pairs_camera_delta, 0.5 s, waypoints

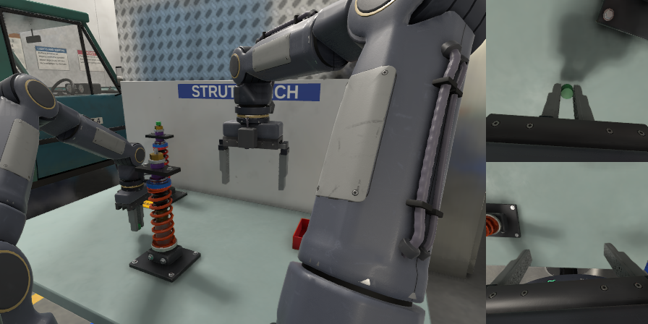R 21 38 593, 1 96 27, 95 8 -32, 110. L -323 193 880, 1 96 27, -26 26 -93, 18. Base. Camera 455, -1 -96 -27

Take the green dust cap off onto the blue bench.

R: position x=+0 y=+0 z=+0 rotation rx=-0.1 ry=+0.0 rz=-0.2 | L: position x=+0 y=+20 z=+6 rotation rx=+0.2 ry=+0.2 rz=+0.1 grip=+14 | base forward=+0 left=+0 turn_left=+0.0
